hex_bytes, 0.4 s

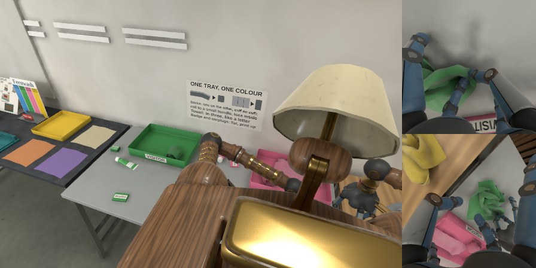R 639 898 609, 0 100 0, -94 0 35, 44, tips 0 -32 179, 143 0 161, 0 31 178, -146 0 157. L 403 1086 688, 0 100 0, -98 0 -17, 2, tips 0 10 179, 115 0 177, -1 -11 179, -116 0 177. Base. Camera 1908, 0 60 80, 100 1 0

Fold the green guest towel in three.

8208BB826800800800C668008008008008008008008008008008008007CD8B269B7FA805875FFF800800800800800800800800800800800800800800800
